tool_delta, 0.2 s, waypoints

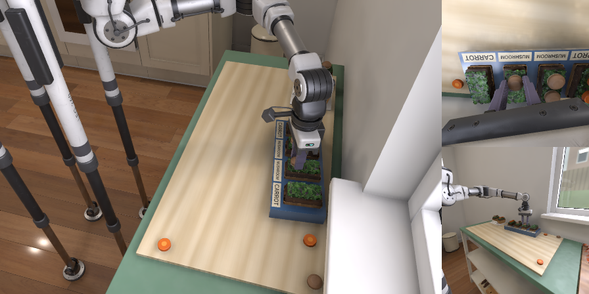R 191 646 594, 1 100 -1, -5 1 100, 30. Base. Camera 1545, 0 71 70, 100 0 0

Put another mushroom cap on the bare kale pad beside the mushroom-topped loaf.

R500500501500500500512 B500500500
